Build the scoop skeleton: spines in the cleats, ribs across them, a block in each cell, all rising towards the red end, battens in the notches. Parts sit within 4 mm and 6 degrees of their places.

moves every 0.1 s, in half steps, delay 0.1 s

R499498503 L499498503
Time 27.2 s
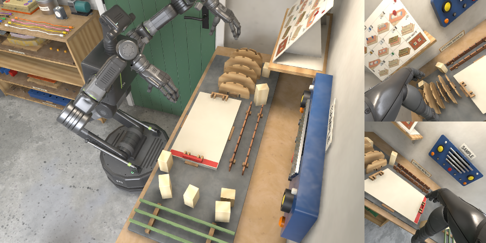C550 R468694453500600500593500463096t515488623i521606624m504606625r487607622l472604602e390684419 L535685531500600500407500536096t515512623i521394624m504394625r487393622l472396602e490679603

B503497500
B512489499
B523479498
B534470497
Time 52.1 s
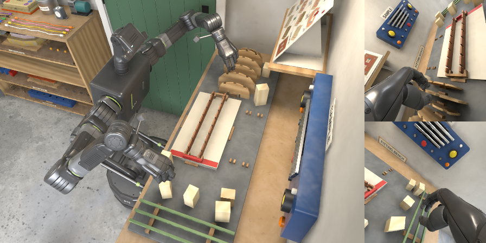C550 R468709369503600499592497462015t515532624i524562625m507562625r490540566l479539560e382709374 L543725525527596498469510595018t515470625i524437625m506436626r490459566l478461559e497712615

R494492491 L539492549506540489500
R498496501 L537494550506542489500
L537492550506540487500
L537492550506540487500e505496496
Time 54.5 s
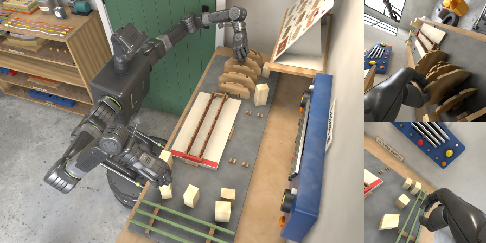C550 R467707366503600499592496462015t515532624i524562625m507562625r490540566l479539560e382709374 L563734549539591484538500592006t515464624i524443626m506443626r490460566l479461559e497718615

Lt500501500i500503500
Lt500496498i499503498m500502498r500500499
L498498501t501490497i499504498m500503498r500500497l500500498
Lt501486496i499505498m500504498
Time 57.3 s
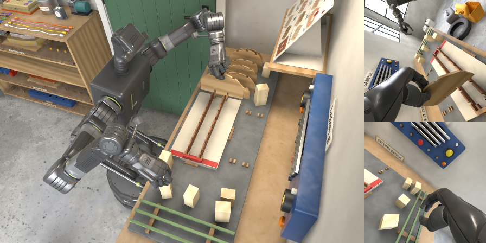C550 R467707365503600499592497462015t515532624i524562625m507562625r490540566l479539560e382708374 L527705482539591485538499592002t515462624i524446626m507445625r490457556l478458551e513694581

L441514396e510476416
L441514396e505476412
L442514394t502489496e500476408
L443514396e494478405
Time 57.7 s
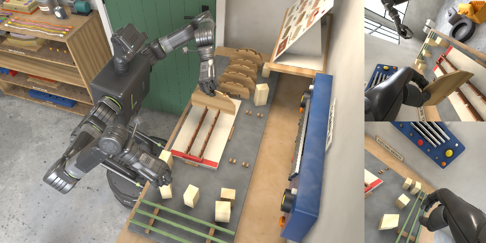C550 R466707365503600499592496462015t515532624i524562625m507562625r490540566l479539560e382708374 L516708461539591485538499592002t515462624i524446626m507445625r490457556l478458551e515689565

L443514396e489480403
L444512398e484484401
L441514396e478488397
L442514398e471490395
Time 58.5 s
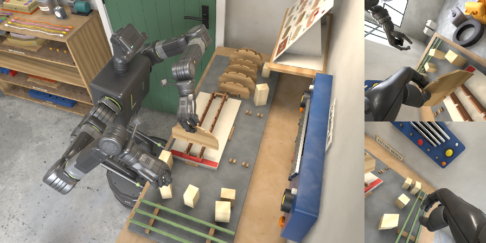C550 R466707365503600499592497462015t515532624i524562625m507562625r490540566l479539560e382708374 L495716423539591485538499592002t515462624i524446626m507445625r490457556l478458551e507684527

Le499504492
hold
hold
hold
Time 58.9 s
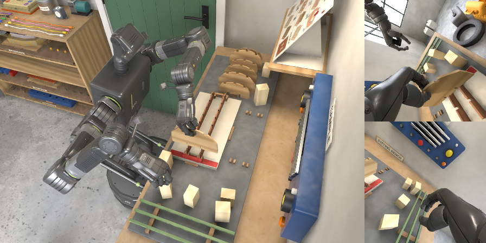C550 R467707366503600499592496462015t515532624i524562625m507562625r490540566l479539560e382708374 L495717422539591484538500592002t515462624i524446626m507445625r490457556l478458551e506685526

L499498503498500501500
L500498504
L500498506494500500500
L500498506490500502500
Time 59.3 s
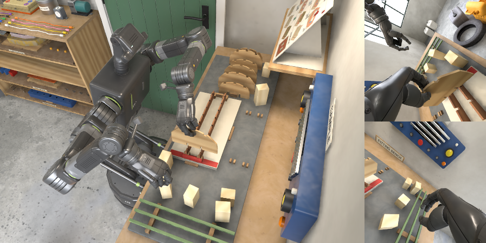C550 R466707365503600499592496462015t515532624i524562625m507562625r490540566l479539560e382708374 L495718422539591483538501592002t515462624i524446626m507445625r490457556l478458551e507685526

L500504504
L500510504496500501500
L497516503
L499520503
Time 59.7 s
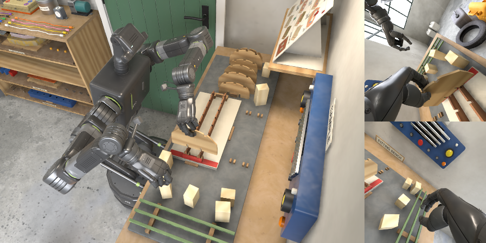C550 R466707366503600499592496462015t515532624i524562625m507562625r490540566l479539560e382708374 L495719422538590479538505592002t515462624i524446626m507445625r490457556l478458551e508686528

L499522503
L499522503e501504497
L499522503
L497522503
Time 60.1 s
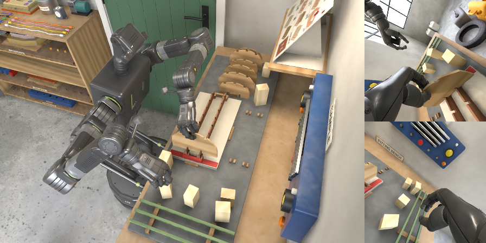C550 R467707365503600499592496462015t515532624i524562625m507562625r490540566l479539560e382708374 L495724422538590479538505592002t515462624i524446626m507445625r490457556l478458551e509688528

L497522503
L499518503
L501514502
L499508503
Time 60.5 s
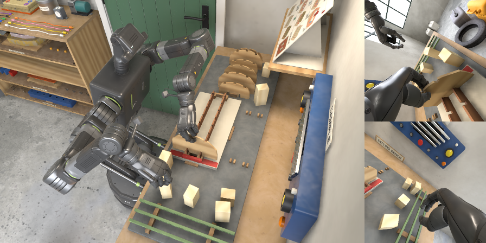C550 R466707365503600499592496462015t515532624i524562625m507562625r490540566l479539560e382708374 L495729422538590479538505592002t515462624i524446626m507445625r490457556l478458551e510689528

hold
hold
L500498504
hold
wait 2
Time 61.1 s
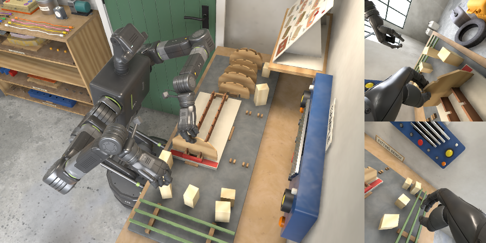C550 R466707365503600499592496462015t515532624i524562625m507562625r490540566l479539560e382708374 L495729422538590479538505592002t515462624i524446626m507445625r490457556l478458551e510690528

hold
L500500504
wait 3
L499498503t502492498i499505498m499504498
Lt501497499i499502499m500501499
L499496503t500501500i500499500m500499500
Lt500501500i500498500m500498500
L499494503t500502500i500498500m500498500
L499490503t500502500i500498500m500498500
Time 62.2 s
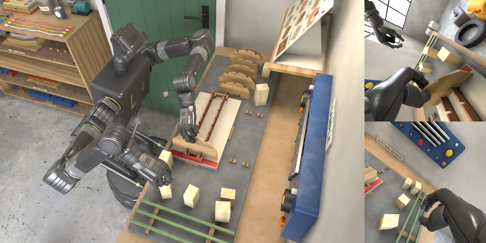C550 R466707365503600499592496462015t515532624i524562625m507562625r490540566l479539560e382708374 L495729422538590480538505592005t515464624i524444626m506444625r490457556l478458551e511690528

L499470503t500505500i500494500m500494500r500501501l500501501
L500450506t500502500i500496500m500497500r500501502l500500503
L510438526t500503500i500495500m500496500r500502506l500501504e495476519
L525444550t500502500r500501504l501502506e504480543
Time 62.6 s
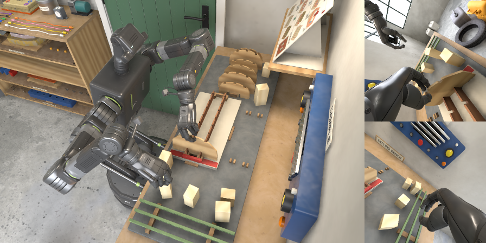C550 R467707365503600499592496462015t515532624i524562625m507562625r490540566l479539560e382708374 L495725422538590479538505592013t515467624i524439625m506439625r490458557l478458552e510689529

L542466578m500498500r500501506e519496568
L551488596502500499500r500501505l501500502e527512588
L558506606l501500502e526520597
L558508606
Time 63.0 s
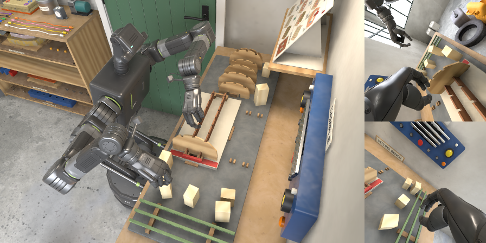C550 R466707366503600499592496462015t515532624i524562625m507562625r490540566l479539560e382708374 L502718435538590480538505592017t515469624i524437626m506437625r490459564l478460558e513687541

L557506604
L554504603502500499500l500501501
L555506605e501528594
L556506607504500500500e495526590
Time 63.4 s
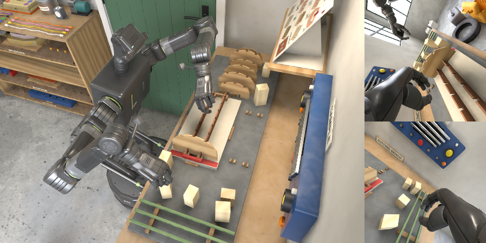C550 R467707366503600499592496462015t515532624i524562625m507562625r490540566l479539560e382708374 L514719455538590480538504592018t515469624i524437626m506437625r490460566l479461559e517693561

L557506604e490528588
L557504604
L557506604502500499500
L557506604
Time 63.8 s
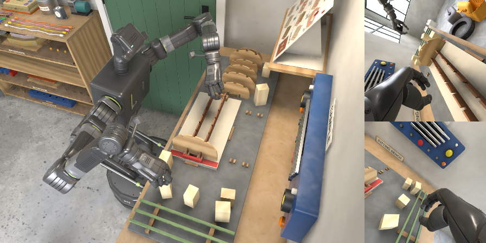C550 R466707366503600499592496462015t515532624i524562625m507562625r490540566l479539560e381708374 L526721475538591481538503592018t515469624i524437626m506437625r490460566l478461560e515699580

L557506604502500499500e475530572
L555506605e472524565
L555506605504500499500e471524561
L555504605e471520552
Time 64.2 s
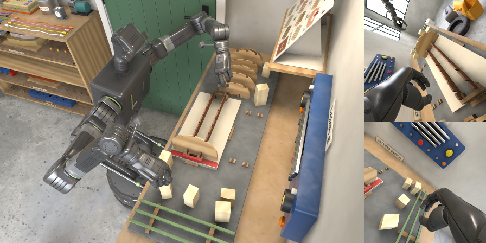C550 R466707366503600499592497462015t515532624i524562625m507562625r490540566l479539560e382708374 L537722496539590482539502592018t515469624i524437626m506437625r490460566l478461560e511706595

L554506601
L551506594503498501500
L537514571
L525516546
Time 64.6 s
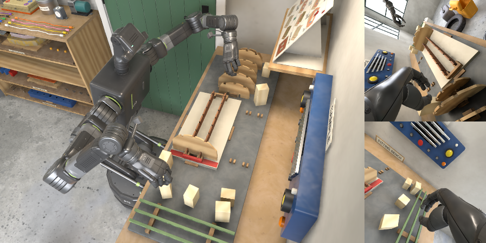C550 R466707366503600499592496462015t515532624i524562625m507562625r490540566l479539560e381708374 L548724515539591483539501592018t515469624i524437626m506437625r490460566l478461560e505710604

L511512522
hold
hold
L498498501
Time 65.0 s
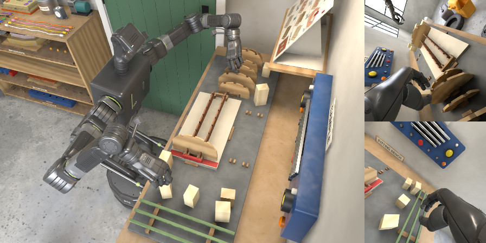C550 R467707366503600499592496462015t515532624i524562625m507562625r490540566l479539560e381708374 L552727521539591484538500592018t515469624i524437626m506437625r490460566l478461560e504712607

hold
L498508501
L498528501
L499542503t500499500i499501500m500501500
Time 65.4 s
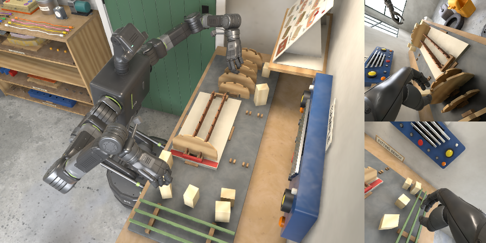C550 R467707366503600499592496462015t515532624i524562625m507562625r490540566l479539560e382708374 L552728521539591484538500592018t515469624i524437626m506437625r490460566l478461560e504712607

L499544503t500495499i499503499m500503499r500500499l501500499
L501534502t500499500i500503500m500502500r500500501l501500500
Lt500499500m500501500r500500501
Lt501495499i500503499m500502499r500500499l500499499
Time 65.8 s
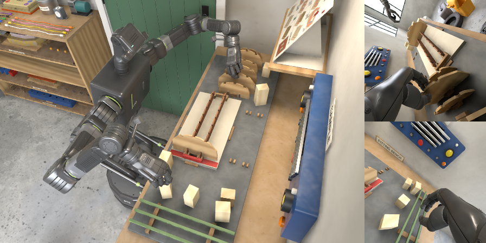C550 R467707366503600499592496462015t515532624i524562625m507562625r490540566l479539560e382708374 L552736521539591484538500592013t515467624i524439625m506439625r490460566l479461559e503715609

Lt501500500i500501500m500501500r501500500l500499500
Lt500497499i499502499m500502499r500500499l500500499
Lt499499501i500503501m500503501r500500501l500500501
Lm500504501
Lt500498501i500504501m500504501
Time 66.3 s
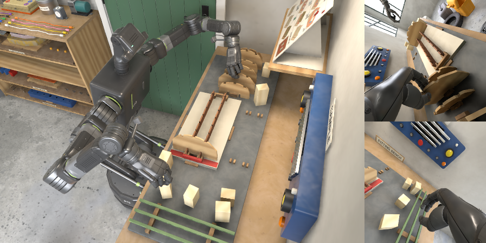C550 R467707366503600499592496462015t515532624i524562625m507562625r490540566l479539560e382708374 L552736521539591484538500592008t515464623i523442625m506441625r490460566l479461559e503716609

Lt500496500i500506500m500505500
Lt500499500i500506499m500506499
Lt501495498i499503498m500502498r500500499l500500499
Lt501490497i499503498m499502498r500500497l500500498
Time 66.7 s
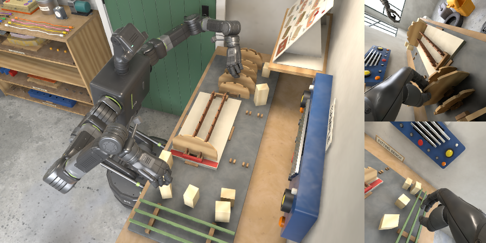C550 R466707366503600499592496462015t515532624i524562625m507562625r490540566l479539560e382708374 L552736521539591484538500592003t515464625i524446626m507446626r490460566l479461560e503716609

Lt501486495i499504498m499503498l501500497
Lr500500497
L496498501i498507498m500505498r500500497l501499498
Lr500500497l501500498
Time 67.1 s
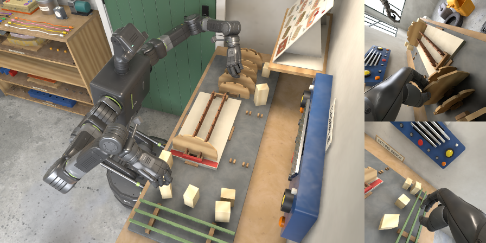C550 R467707366503600499592496462015t515532624i524562625m507562625r490540566l479539560e382708374 L552736521539591484538500592002t515462624i524445626m506445625r490460563l479460557e503716609

L499488503r500500497l500500498
L499470503
L498452501r500499497l500500498e503476492
L498440501
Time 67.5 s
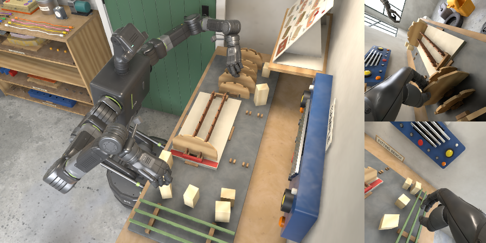C550 R467707366503600499592496462015t515532624i524562625m507562625r490540566l479539560e382708374 L552734521539591484538500592002t515462624i524446626m506446625r490460560l479460555e503715608

L496426495r500499498l500499498
L490410485
L480400471r499499498l500499498
L473398459
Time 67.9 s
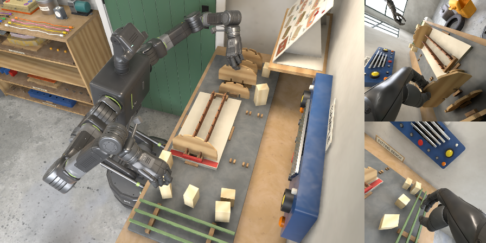C550 R467707366503600499592496462015t515532624i524562625m507562625r490540566l479539560e381708374 L551720520539591484538500592002t515462624i523446626m506445625r490459557l478459552e505709605

L464420441e516452455
L451460421r500498499l500499499e514464460
L444494408497500499500e515476462
L439510402e519484456
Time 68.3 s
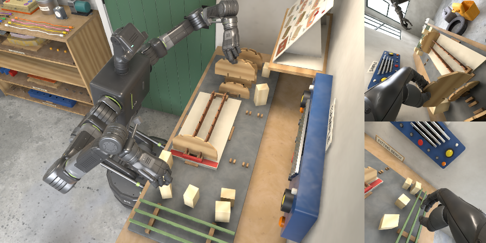C550 R466707366503600499592496462015t515532624i524562625m507562625r490540566l479539560e381708374 L545705509539591484538500593002t515462624i523446626m506445625r490458556l478459551e509700596

L441512401e519484451
L439514402e520480442
L439514402498500501500e517476439
L439512402e515476436
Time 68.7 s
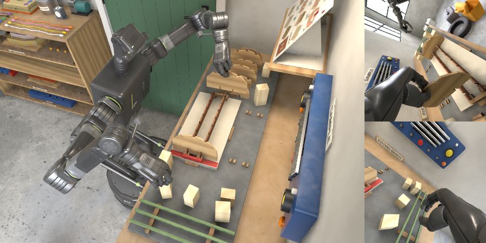C550 R467707366503600499592496462015t515532624i524562625m507562625r490540566l479539560e382708374 L533708489539591484538500593002t515462624i523446626m506445625r490457555l478458550e512697586

L440514403e513474426
L440512403e511476425
L439512402e507474415
L442512403e504478412
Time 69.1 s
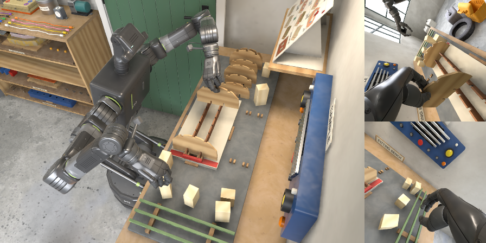C550 R466707365503600499592496462015t515532624i524562625m507562625r490540566l479539560e381708374 L521711469539591483538501593002t515462624i523446626m506445625r490457555l478458550e515691572

L442512403e498478410
L442512403496500501500e493480408
L440512405e488480410
L443512411e483484410
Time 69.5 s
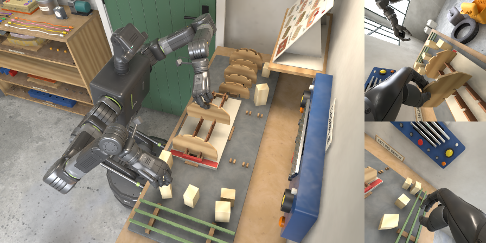C550 R466707365503600499592496462015t515532624i524562625m507562625r490540566l479539560e381708374 L509714449538591483538501593002t515462624i523446626m506445625r490457555l478458550e514687554

L453514426e484490422
L470524452e491500450
L485524478497500499500
L494514496
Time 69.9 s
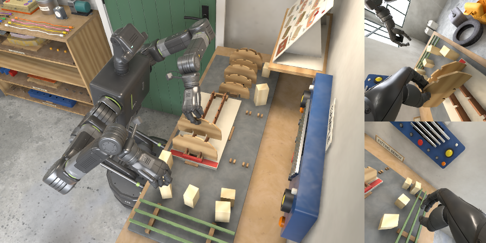C550 R466707365503600499592496462015t515532624i524562625m507562625r490540566l479539560e382708374 L500717434538591483538502593002t515462624i523446626m506445625r490457555l478458550e511684539

hold
L499498503
hold
hold
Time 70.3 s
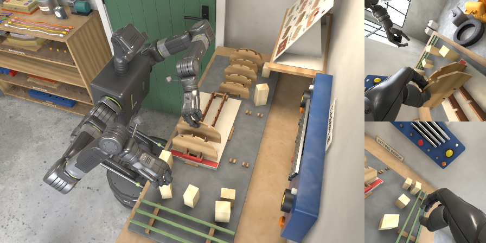C550 R467707366503600499592496462015t515532624i524562625m507562625r490540566l479539560e382708374 L499720433538590482538503593002t515462624i523446626m506445625r490457555l478458550e511685539

L500496504496502501500
L498496505493502505500
L499496507491502506500
L500498504491502506500
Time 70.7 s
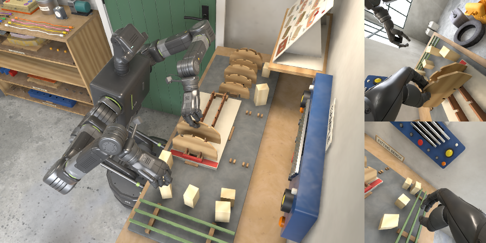C550 R466707365503600499592496462015t515532624i524562625m507562625r490540566l479539560e382708374 L499719433537591480539505592002t515462624i523446626m506445625r490457555l478458550e512686540

L499504503
L499510503t502490497i499507497m499506497
L499516503
L499520503
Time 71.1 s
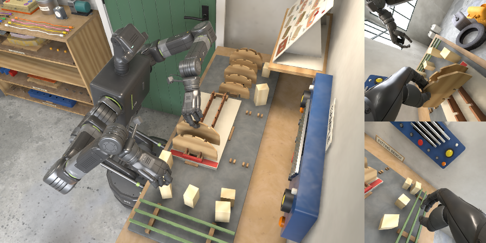C550 R467707366503600499592496462015t515532624i524562625m507562625r490540566l479539560e382708374 L499721433535591476539509592002t515462624i524446626m506445625r490457555l478458550e513688541

L499522503
L500522504
L500522504
L497522503
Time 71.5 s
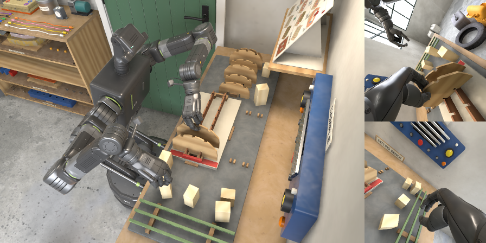C550 R466707365503600499592496462015t515532624i524562625m507562625r490540566l479539560e382708374 L499725433535591476539509592002t515463624i524447626m506446625r490457555l478458550e514690541

L499522503
L499520503
L499516503e501504497
L499508503e499498496
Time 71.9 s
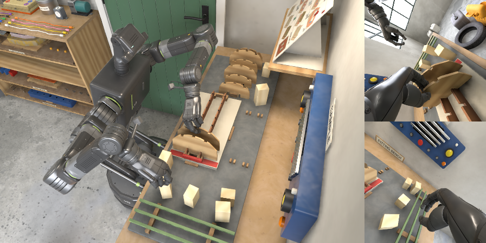C550 R466707365503600499592496462015t515532624i524562625m507562625r490540566l479539560e382708374 L499730433535591476539509592002t515463624i524446626m506446625r490457555l478458550e515692541

L499502503
hold
hold
hold
